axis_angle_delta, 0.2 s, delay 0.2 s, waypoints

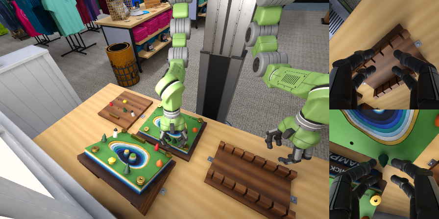R 599 42 82, 15 9 -99, -49 87 0, 26, tips 19 -21 147, 18 21 147, -18 21 147, -18 -21 147. L 475 390 131, 0 -1 -100, 67 74 -1, 34, tips 18 25 147, 18 -25 147, -18 -24 146, -18 24 146. Base. Camera 873 235 622, -55 -44 -71, -54 83 -10

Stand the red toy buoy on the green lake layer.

right position: -0.3 -3.2 2.8; rotation: -0.94 -0.13 0.32 0.1; gripper: 2.6; thumb: 0.0 0.0 0.0; index: 0.0 0.0 0.0; middle: 0.0 0.1 0.0; ring: 0.0 0.0 0.0
left position: 0.0 0.0 0.0; rotation: -0.09 0.30 -0.95 0.7; gripper: 3.3; thumb: 0.0 0.0 0.0; index: 0.0 0.1 0.0; middle: 0.0 0.0 0.0; ring: 0.0 0.0 0.0
base: 0.0 0.0 0.0
